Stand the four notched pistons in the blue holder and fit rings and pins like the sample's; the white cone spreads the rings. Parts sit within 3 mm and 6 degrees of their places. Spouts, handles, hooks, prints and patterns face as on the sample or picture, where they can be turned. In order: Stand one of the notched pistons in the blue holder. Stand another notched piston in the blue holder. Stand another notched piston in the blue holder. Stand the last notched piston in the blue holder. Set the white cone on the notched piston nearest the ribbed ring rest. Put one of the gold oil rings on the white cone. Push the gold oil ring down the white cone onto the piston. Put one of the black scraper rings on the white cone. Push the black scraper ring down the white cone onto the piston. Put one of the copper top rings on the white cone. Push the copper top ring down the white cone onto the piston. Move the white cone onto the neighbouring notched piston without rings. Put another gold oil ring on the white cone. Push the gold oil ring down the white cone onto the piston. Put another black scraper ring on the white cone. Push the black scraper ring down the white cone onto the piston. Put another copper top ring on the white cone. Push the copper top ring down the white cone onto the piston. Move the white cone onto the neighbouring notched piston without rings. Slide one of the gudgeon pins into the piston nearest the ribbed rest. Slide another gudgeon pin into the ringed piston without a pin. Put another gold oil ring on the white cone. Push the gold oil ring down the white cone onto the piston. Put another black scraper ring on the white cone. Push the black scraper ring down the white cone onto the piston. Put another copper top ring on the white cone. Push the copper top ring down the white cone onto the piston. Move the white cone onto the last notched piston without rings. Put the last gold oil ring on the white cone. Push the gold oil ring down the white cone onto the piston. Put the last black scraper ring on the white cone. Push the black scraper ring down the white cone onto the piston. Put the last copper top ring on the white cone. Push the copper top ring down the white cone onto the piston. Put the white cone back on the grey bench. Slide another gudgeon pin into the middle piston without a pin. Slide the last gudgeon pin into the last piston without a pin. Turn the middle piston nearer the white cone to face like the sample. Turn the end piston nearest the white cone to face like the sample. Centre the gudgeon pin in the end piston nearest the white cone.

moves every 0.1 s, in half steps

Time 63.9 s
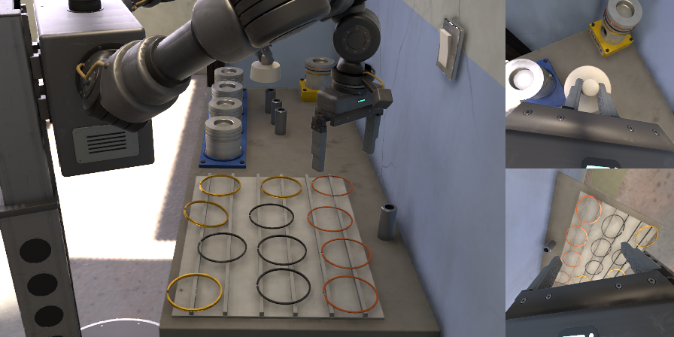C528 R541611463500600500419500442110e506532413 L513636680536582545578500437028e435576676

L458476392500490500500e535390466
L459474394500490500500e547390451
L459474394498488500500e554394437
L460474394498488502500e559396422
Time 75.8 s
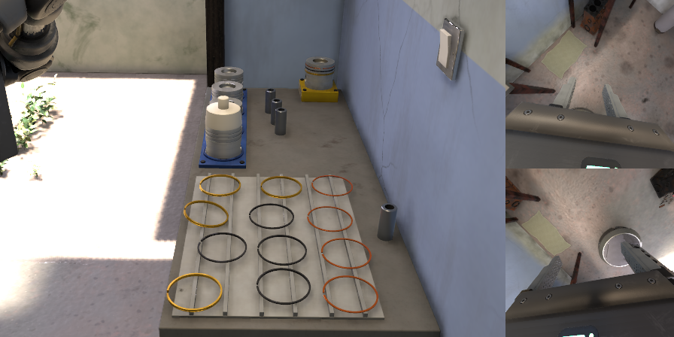C528 R362611340500600500406500533110e301532339 L406626387527582450412500453050e424534455

B503499505
R502500502 L502500502 B508500516
B514500529
R508502498 B520500542
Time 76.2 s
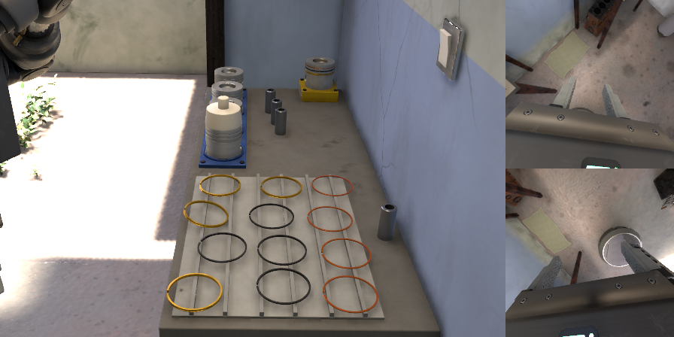C528 R372611339500600500404500528110e309532336 L414626389530582451415501448050e428534457

L506502501 B525501553
R506500501 B530501562
R505498503 L505500503 B534502569
B538502577
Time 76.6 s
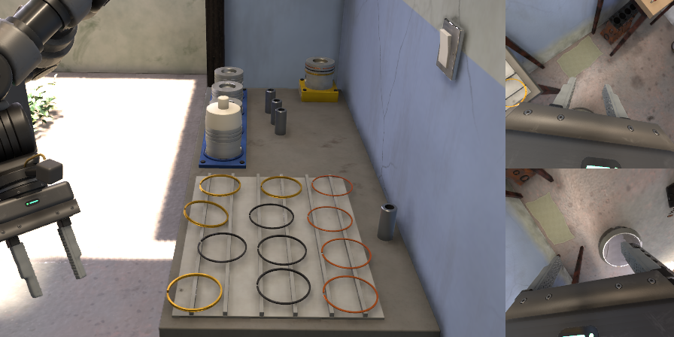C528 R409611342500600500401500511110e344532328 L441626398538582457425501434050e441534467

B540503582
R504500501 L505500503 B541503583
B541504584
B541504583
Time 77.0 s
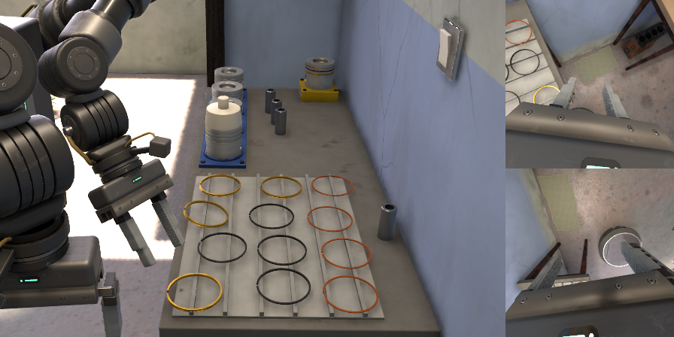C528 R456612355500600500401500487110e395532327 L473626418547582468443500418050e457534485

B540504579
B538503573
B534503566
B530503558
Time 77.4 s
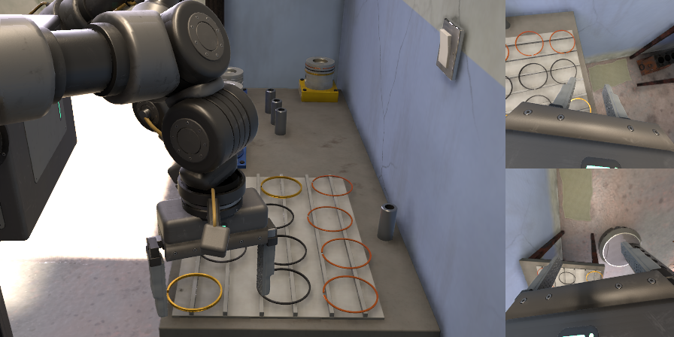C528 R494612377500600500406500466110e441532336 L497626441553582478461500408050e468534504

L496498499 B526502549
B520502536
R493498497 L495498497 B514501526
B508501515
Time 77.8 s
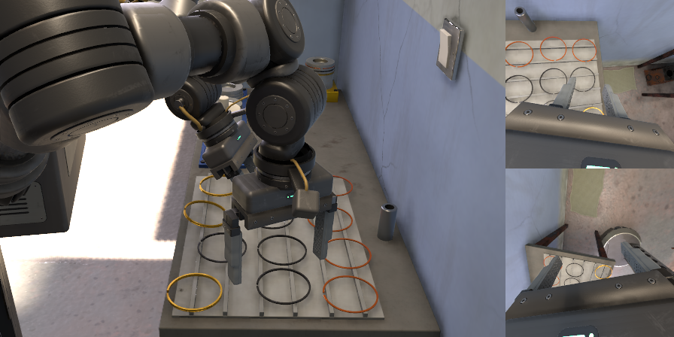C528 R510611390500600500410500457110e466532346 L507626455555582484471500404050e472534515

R495498495 L495498495
hold
hold
hold
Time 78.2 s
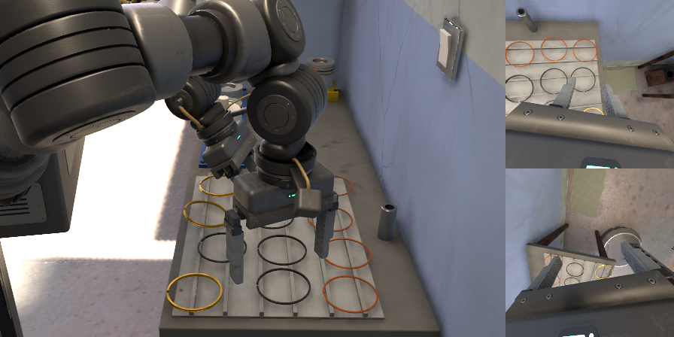C528 R510611390500600500410500457110e467532346 L507626454555582484471500404050e472534516

hold
hold
R498500500
hold
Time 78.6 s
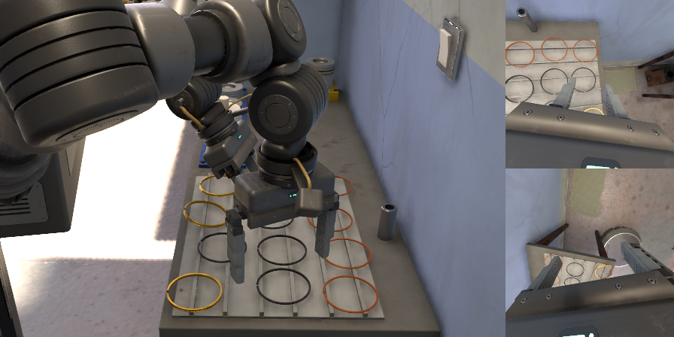C528 R510611390500600500410500457110e467532346 L507626455555582484471500404050e472534516

hold
hold
L496506499500512500540 B500500500
L489512496498524498540
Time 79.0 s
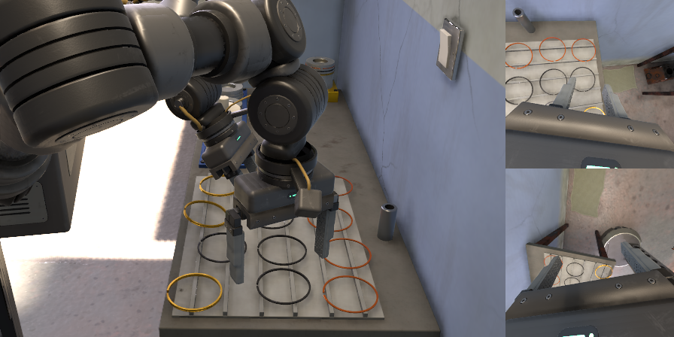C528 R510611390500600500410500457110e467532346 L507627454554582482468500405050e472534517

L485516495498532498540
L482518494498534498540
L484516493497536497540
L484518491497538497528
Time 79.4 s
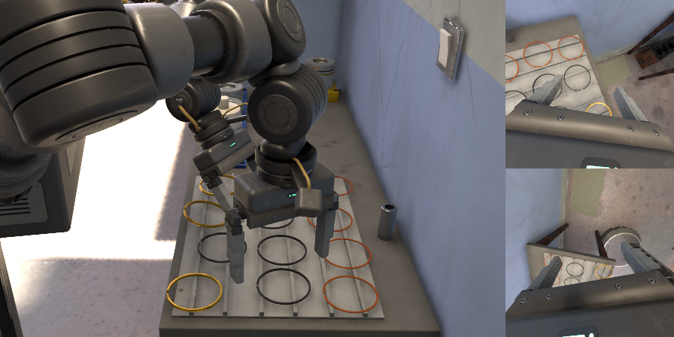C528 R510611390500600500410500457110e467532346 L503630453550581468446500416096e476538525

L482518492498538498500
L482518494498538498500
L483518496496538499500e517530550
L480518494496536499500e516532546
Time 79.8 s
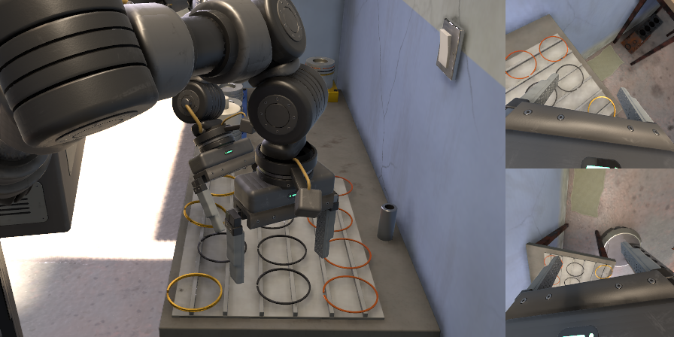C528 R510611390500600500410500457110e467532346 L500634451540579454425499434109e481545535

L480516494498536498500e516536544
L480518494498538498500e513536542
L483518496498538498500e511534543
L481518496498538498500
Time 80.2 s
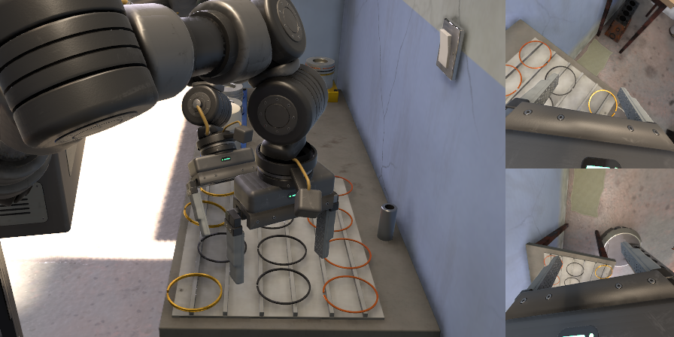C528 R510611390500600500410500457110e467532346 L496638450527578443410499456109e483552543

L478518494496538501500
L479518496496538501500
L479518496496536499500
L481518496498536498500
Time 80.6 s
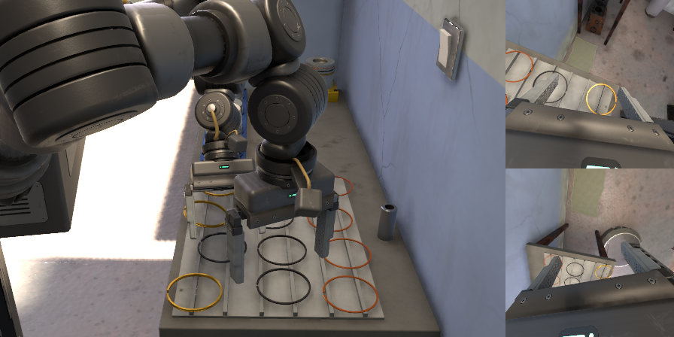C528 R510611390500600500410500457110e467532346 L491642449509576436401499486109e485560549

L479518496498536500500
L479518496496538501500
L479518498496538501500
L480518500498538500500e504512489
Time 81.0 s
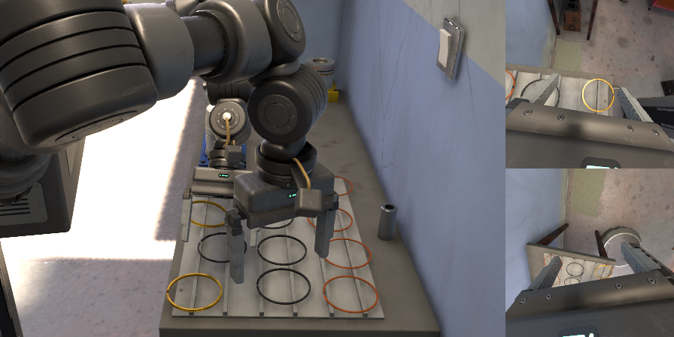C528 R510611390500600500410500457110e467532346 L487646448490575434401499514109e486565550

L480518500498536500500e503506487
L479516498496536501500
L480518500496536501500
L480518500496536501500
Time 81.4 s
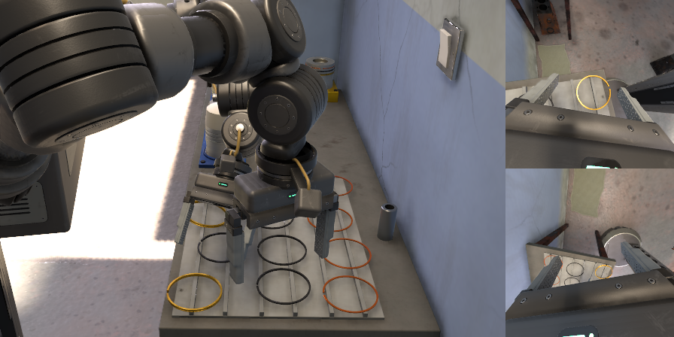C528 R510611390500600500410500457110e467532346 L483649448474573437407499537109e487568547

L480518500498538502500
L480518500498538502500
L480518500498536500500
L480520502498536500500
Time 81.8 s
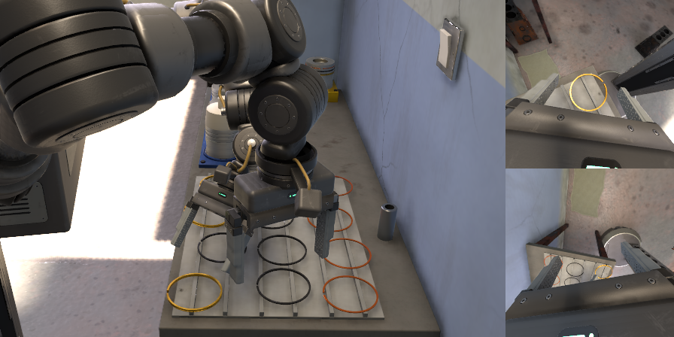C528 R510611390500600500410500457110e467532346 L478654448456572447423499563109e488570540

L480528502496536501500
L482536502496534501500
L488538501498522500500
L494534501500510500500
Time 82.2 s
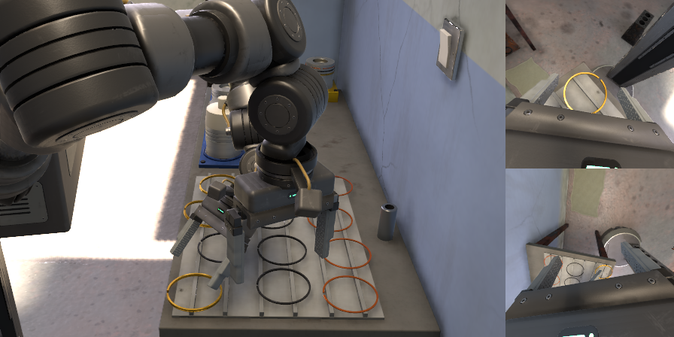C528 R510611390500600500410500457110e467532346 L475661448445571455437500578109e488574531

L498522500500504500500
hold
hold
hold
L500512500
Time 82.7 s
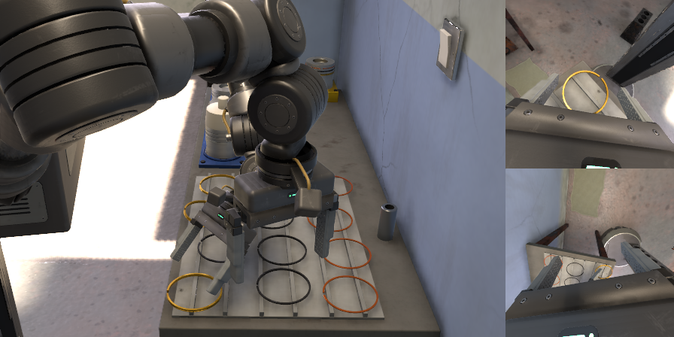C528 R510611390500600500410500457110e467532346 L475663448445571456438500579109e488575530

L500526500e502528500
L500536498e503536497
L500536500e501534496
L500532500e501526494
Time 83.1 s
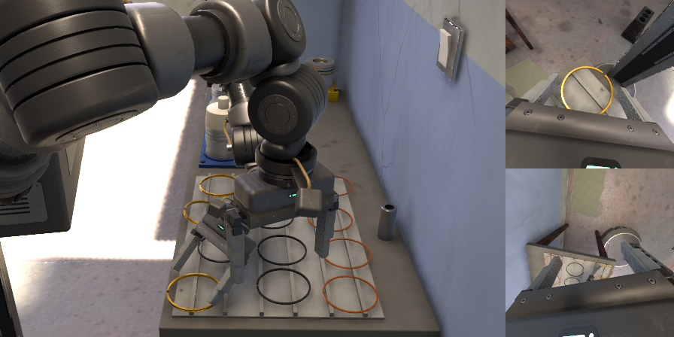C528 R510611390500600500410500457110e467532346 L475669448444570456438500578109e489582529

L498524500e500522498
L498514500e500514500
Le500506502
hold
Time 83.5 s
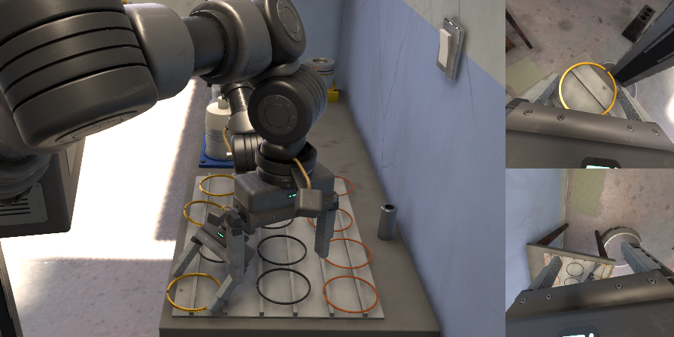C528 R510611390500600500410500457110e467532346 L474673448445571456438500578109e489585529

L500498500502500500490
hold
hold
L500500500
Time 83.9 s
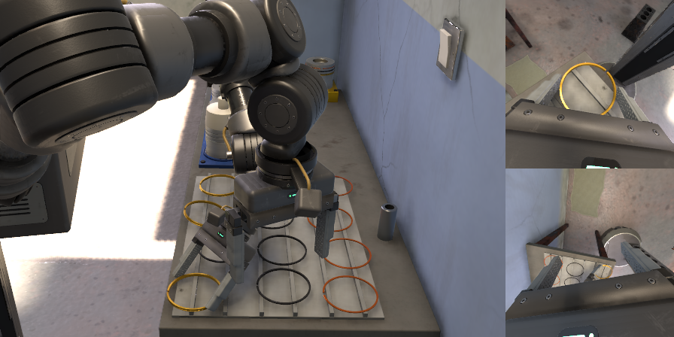C528 R510611390500600500410500457110e467532346 L475673448445571457438500578100e488585528

hold
hold
L499480506500498500500
L500462518500496500500
L505456550500490500500
